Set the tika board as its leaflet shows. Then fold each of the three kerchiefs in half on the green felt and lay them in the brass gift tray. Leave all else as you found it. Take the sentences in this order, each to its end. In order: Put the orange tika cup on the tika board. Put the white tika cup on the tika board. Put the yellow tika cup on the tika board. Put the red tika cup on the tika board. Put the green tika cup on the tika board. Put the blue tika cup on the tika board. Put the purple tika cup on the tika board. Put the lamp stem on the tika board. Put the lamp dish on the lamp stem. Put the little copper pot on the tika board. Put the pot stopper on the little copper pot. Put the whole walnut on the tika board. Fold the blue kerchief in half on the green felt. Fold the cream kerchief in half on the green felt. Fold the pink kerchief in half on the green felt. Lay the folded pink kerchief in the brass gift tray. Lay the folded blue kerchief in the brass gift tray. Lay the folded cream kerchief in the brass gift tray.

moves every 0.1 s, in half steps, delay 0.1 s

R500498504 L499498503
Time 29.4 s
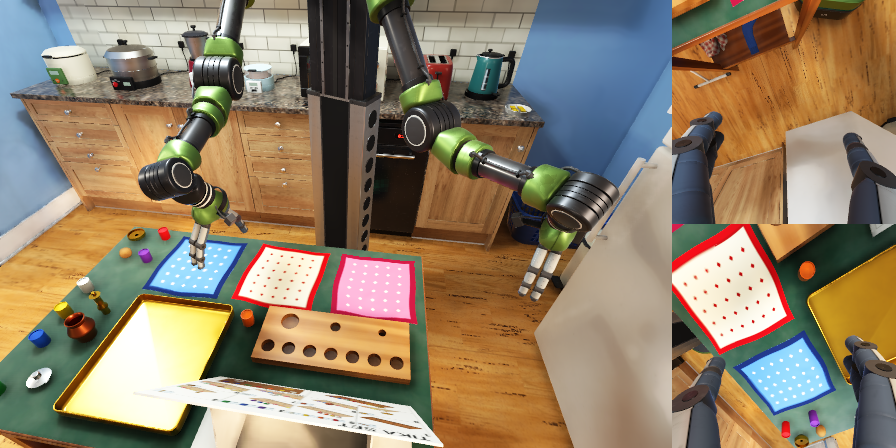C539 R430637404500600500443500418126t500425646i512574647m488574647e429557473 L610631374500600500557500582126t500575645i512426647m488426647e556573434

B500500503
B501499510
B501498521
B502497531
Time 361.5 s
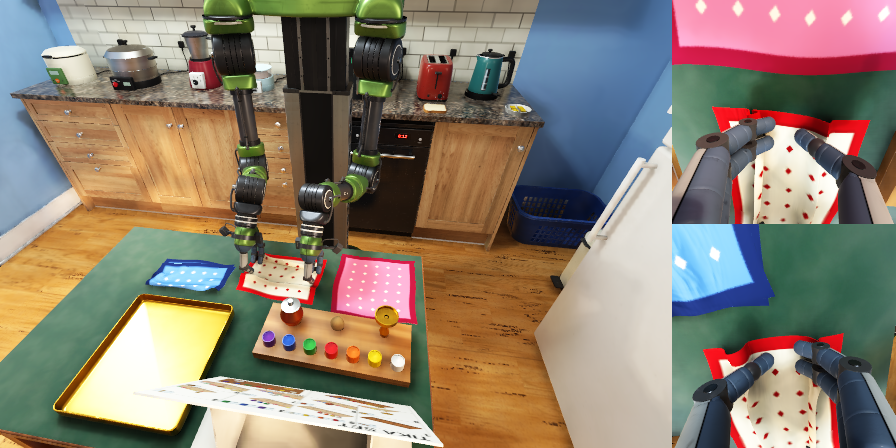C539 R439677426501600502526497597021t500480645i512519647m488519647e427649522 L484677415500600502477502403020t500520645i512482646m488482646e527649503

Lt500497500
Rt500498501 Lt500499500
Lt500500501i500499501m500499501
Rt500501501i500498500m500498500
R500506502t500503499i500497499m500498499 L500502502502500500500t500496500i500502500m500502500
R500506500t500507497i500494498m500495498 L500504500t500492497i500506498m500506498
R500506498t500513495i500490497m500490497 L500504498t500486494i500511496m500511496
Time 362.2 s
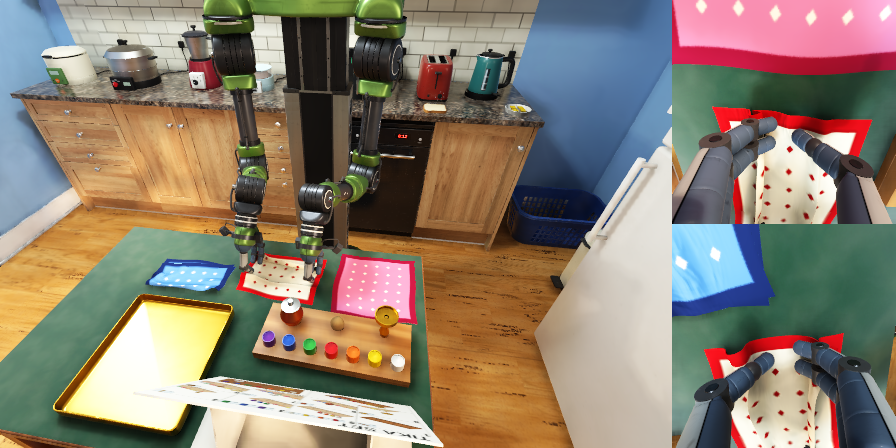C539 R439677426501600502526498597020t500481646i512518647m488518646e427649522 L484677415500600502476502403015t500517644i512484646m488485646e527649503

R500504498t500515494i500489496m500489496 L500504498502500500500t500484493i500512495m500512495
R499502494t500518492i500485494m500486495 L499500496t500486493i500513495m500512495
R499502492502500500500t500517491i500484493m500486494 L499500494502500500500t500488495i500512496m500511496
R499500492t500513494m500488496 Lt500489495i500511496m500510496
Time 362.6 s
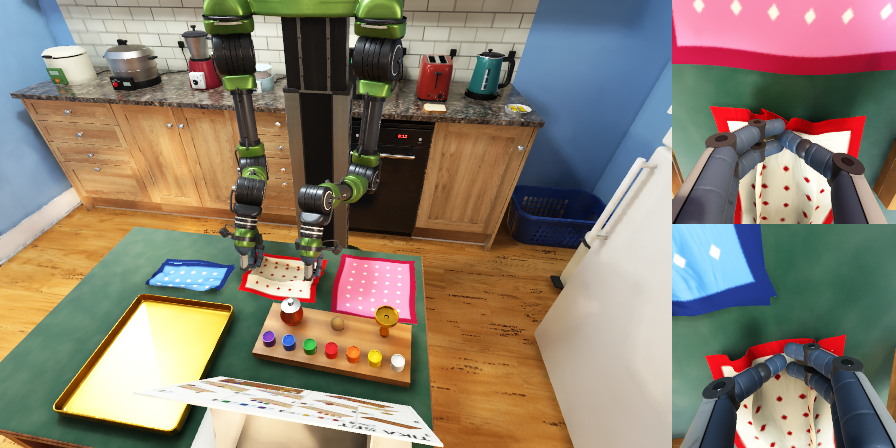C539 R439678425501600503526497597000t500496639i512507643m488507642e428649521 L484678415500600503476503403000t500503639i512493643m488495642e527649502

Rt500491507i500504505m500504505 L499502496t500489495i500511496m500510496
R497498496t500491508 Lt500488494i500512495m500511495
R498500498t500494506i500502504m500502504 L500502498t500488494i500513494m500511495
Rt500499503i500499502m500499502 Lm500511495
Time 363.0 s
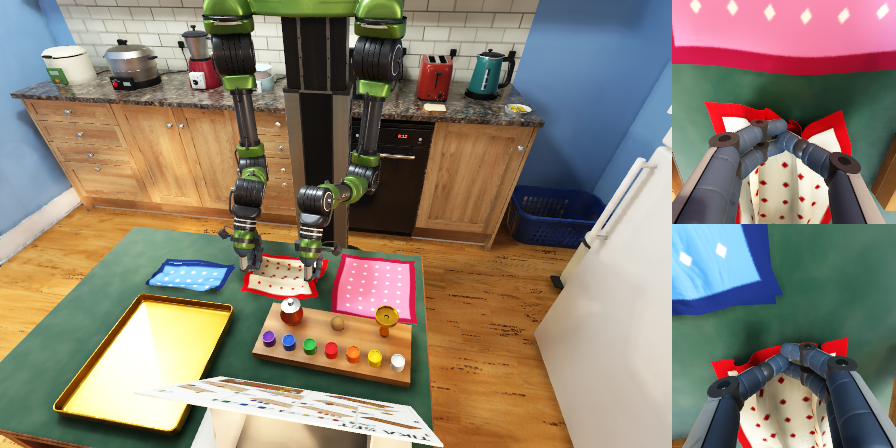C539 R439678424501600504526496597000t500495643i512506645m488506645e428649519 L484678414501600504477504403000t500501639i512494643m488497642e526648501

Rt500501502i500497501m500497501 L500502498t500488493i500514494m500512495
Rt500502501i500496500m500496500
Rt500504501i500495500m500495500
Rt500505498i500495498m500495498 Lt500487493
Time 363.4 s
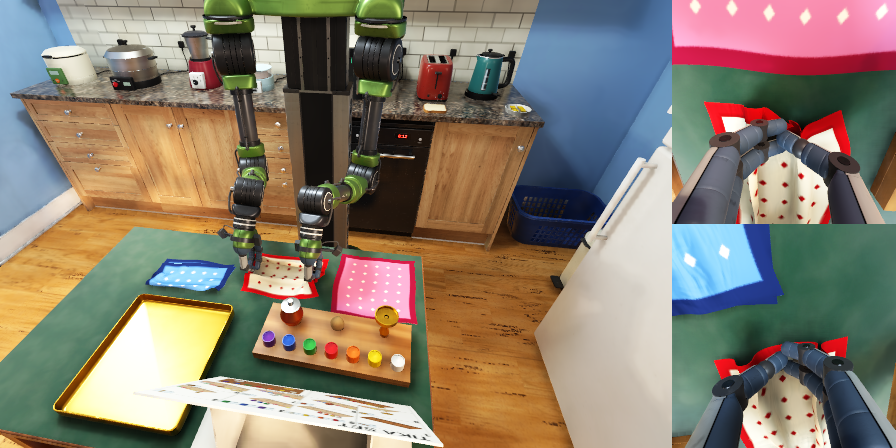C539 R439677424501600503525496597000t500495645i512506647m488506647e428648519 L484678414501600504477504403000t500501639i512494644m488497643e526648501

Rt500515491i500486493m500486493 Li500514493m500512494
Rt500524484i500478488m500479488
Rt500525484i500477488m500478488 Li500515493
hold
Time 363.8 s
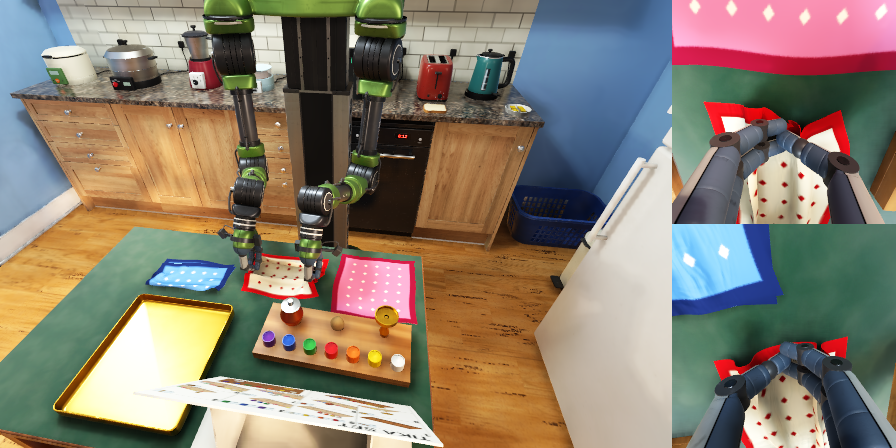C539 R439677424501600504526496597000t500499643i512503646m488503646e428649519 L484678414501600504477504403000t500501640i512494644m488497643e526648501

Rt500520487
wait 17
R500500500 L500500500
R500494500t500516490i500483492m500485492 L500498500t500490495i500512495m500509496
R500492500t500501498i500497497m500498497 L500496500t500501501i500503499m500500499
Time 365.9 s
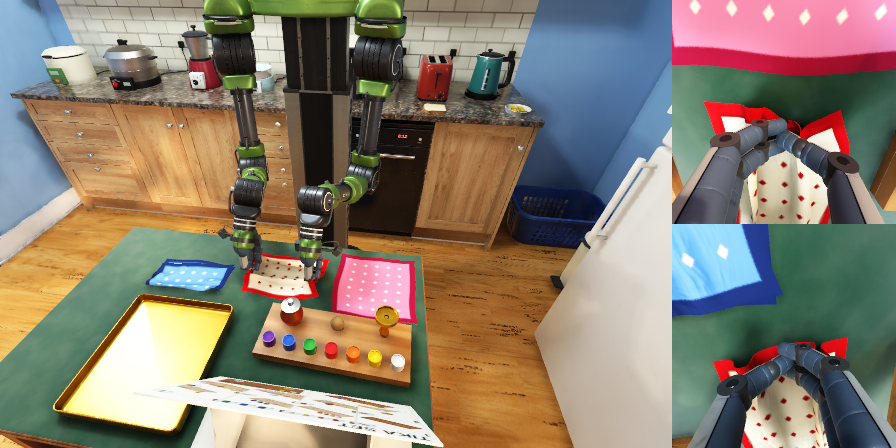C539 R439678424501600504526496597000t500502642i512502646m488501645e428649519 L484678414501600504477504403000t500501640i512494644m488497643e526648501

R500490500t500493502i500503500m500504500 L500494500t500512505i500493502m500490503
R500490502t500482503i500514501m500514501 L500490502t500517505i500488502m500487503
Rt500491503i500505501m500506501 L500488502t500514505i500490503m500491503
R500488502t500485502i500512501m500512501 L500484502t500512502i500490501m500489502
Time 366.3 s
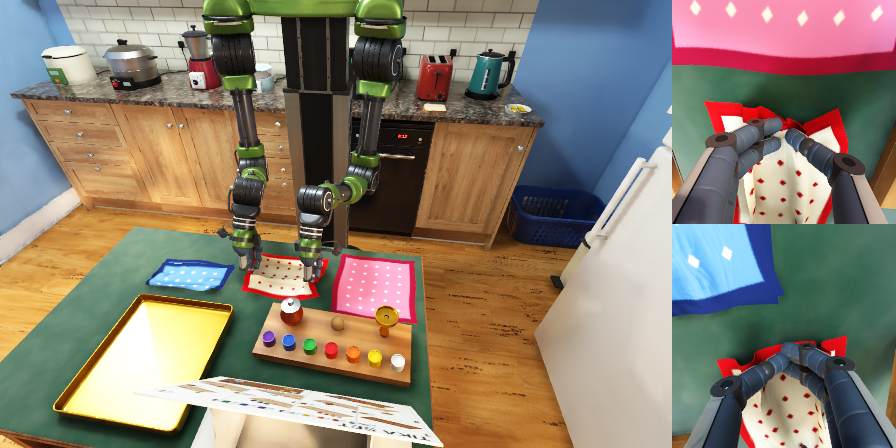C539 R439677423501600504526496597000t500496643i512506646m488505645e428649519 L484677413501600504477504403003t500510644i512490645m488490645e526648501

R500482502t500496500i500504500m500504500 L500480502t500505501i500495501m500494501
R500476502t500489500i500511500m500512500 L500478502t500507500i500493500m500492500
R500476502t500497500i500503500m500504500 L500478502t500503500i500497500m500497500
R503478504t500490500i500510500m500511500 L501478504t500506500i500493500m500493500
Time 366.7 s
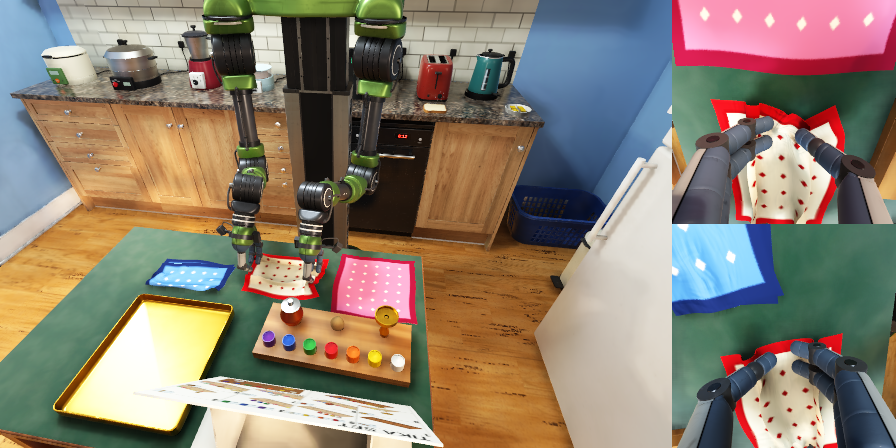C539 R439674424501600504526496597019t500481645i512517647m488517646e428648518 L484674413501600504476504403025t500522646i512479647m488480647e526648500

R503478504498500500500t500496500i500504500m500504500 L501480506498498500500t500503500i500497500m500497500
R505482505498498500500t500490500i500510500m500509500 L501482506t500507500i500493500m500493500
R505486507496498501500t500497500i500504500m500503500 L503486508496498501500t500503500i500497500m500497500
R508490509496496501500t500492500i500509500m500508500 L504490511496498501500t500507500i500493500m500493500
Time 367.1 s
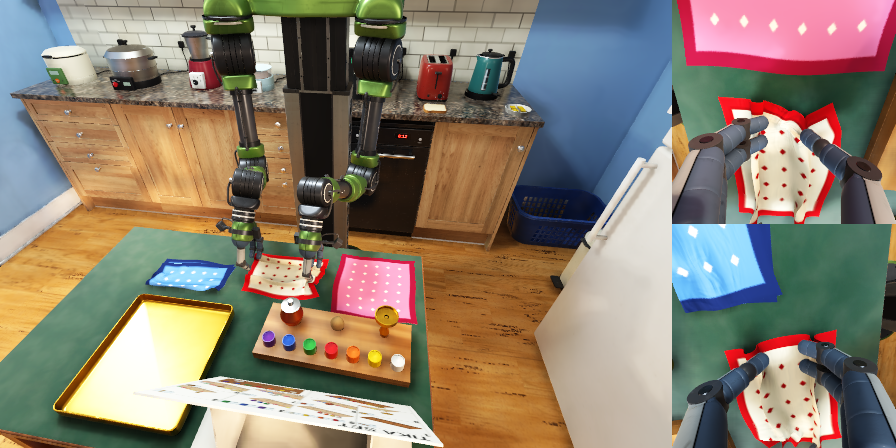C539 R439671424501600503525497597035t500473646i512525647m488525646e428648517 L484671414500600503477503403037t500528646i512474647m488474647e525648500

R510494510494494501500t500497500i500504500m500504500 L506494513496498501500t500503500i500497500m500497500
R510496510494494501500t500492500i500508500m500508500 L505498515494496501500t500507500i500493500m500493500
R512500512494494501500t500497500i500503500m500504500 L505500515494496501500t500503500i500497500m500497500
R510502510494494501500t500492500i500507500m500508500 L505502515494496501500t500507500i500493500m500493500
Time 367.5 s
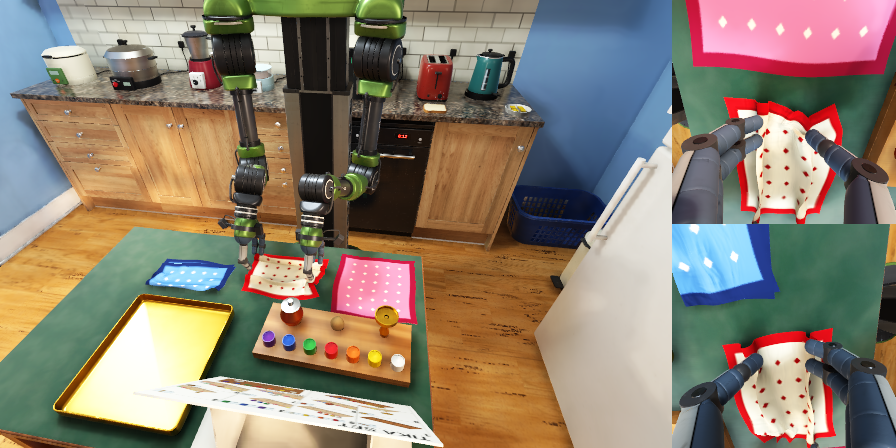C539 R441670425500600500523500597048t500467646i512532647m488532646e428649519 L485670416500600500479500402048t500533646i512468647m488468647e526649502

R512504510494494501500t500497500i500503500m500504500 L505504515494496501500t500503500i500497500m500497500
R510508510t500493500i500507500m500507500 L504506513t500506500i500493500m500493500
R508510509496496501500t500497500i500504500m500503500 L504510513496498501500t500503500i500496500m500496500
R507512507t500494500i500507500m500506500 L504512511496498501500t500506500i500493500m500493500
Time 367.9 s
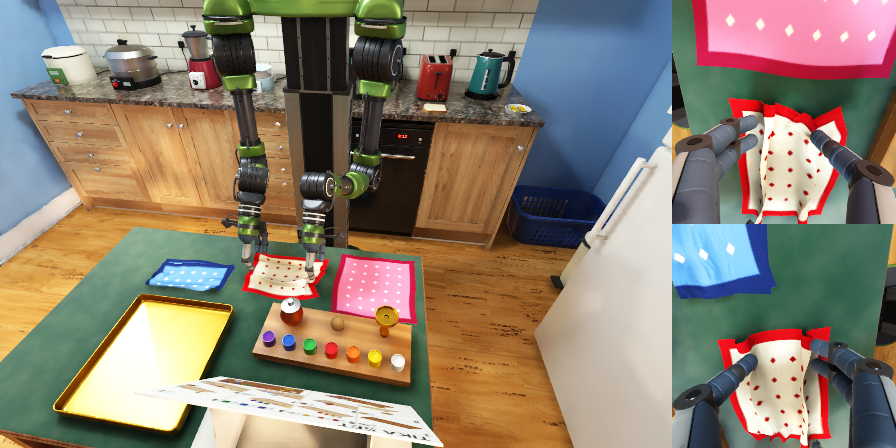C539 R442671426500600497520503598060t500461646i512538647m488538646e428649522 L486671418499600497481497402059t500539646i512463647m488463647e528649506

R505514505 L503514508
R505516505498498500500 L501516506
R503516504 L501516504
R500516502t500499500 L500516502
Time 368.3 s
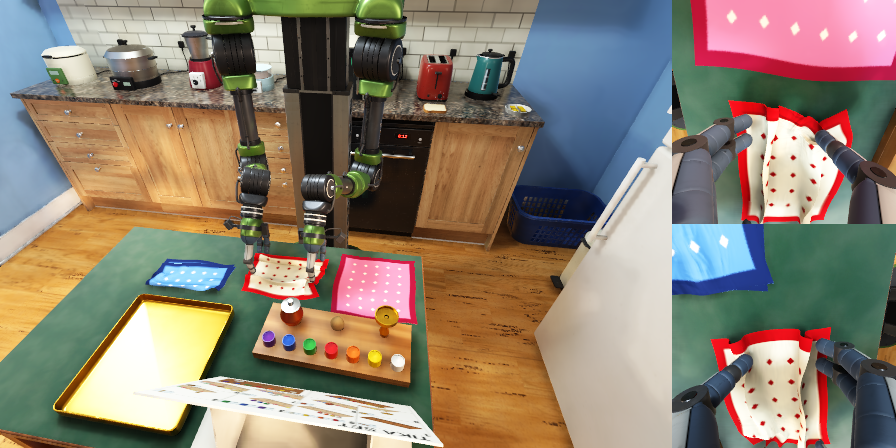C539 R443673427499600496518504598069t500457646i512543647m488542646e427649524 L486674419499600496481496402069t500543646i512457647m488457647e530649508

R500516502 L500514502
R500516502 L500514502
R500516502 L500512502
R500512502 L500510502
